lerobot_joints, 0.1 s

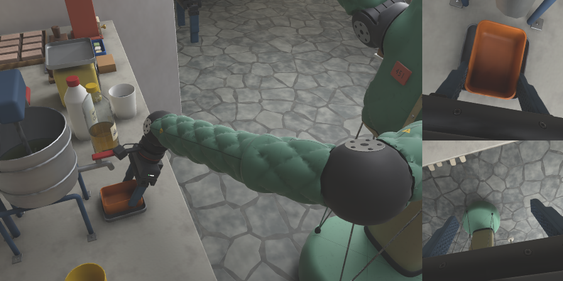R joints -25 134 33 113 127 -76 41, 667 -321 1211, 0 0 -100, 0 -100 0, 110. L joints 98 13 -113 86 67 -64 85, 911 -101 887, 50 2 -86, 2 -100 -1, 69. Torso joints 633. Camera 925 572 1593, -26 -72 -64, -94 34 -1
{"right_j1.pos": -24.9, "right_j2.pos": 134.4, "right_j3.pos": 33.4, "right_j4.pos": 113.0, "right_j5.pos": 126.7, "right_j6.pos": -75.6, "right_j7.pos": 41.1, "right_grip.pos": 100, "left_j1.pos": 97.7, "left_j2.pos": 12.9, "left_j3.pos": -112.5, "left_j4.pos": 86.2, "left_j5.pos": 66.7, "left_j6.pos": -63.6, "left_j7.pos": 84.7, "left_grip.pos": 63, "t1.pos": 633.2}

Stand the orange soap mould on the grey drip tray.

{"right_j1.pos": -24.9, "right_j2.pos": 134.4, "right_j3.pos": 33.4, "right_j4.pos": 113.0, "right_j5.pos": 126.7, "right_j6.pos": -75.6, "right_j7.pos": 41.1, "right_grip.pos": 100, "left_j1.pos": 97.7, "left_j2.pos": 12.9, "left_j3.pos": -112.5, "left_j4.pos": 86.2, "left_j5.pos": 66.7, "left_j6.pos": -63.6, "left_j7.pos": 84.7, "left_grip.pos": 82, "t1.pos": 633.1}
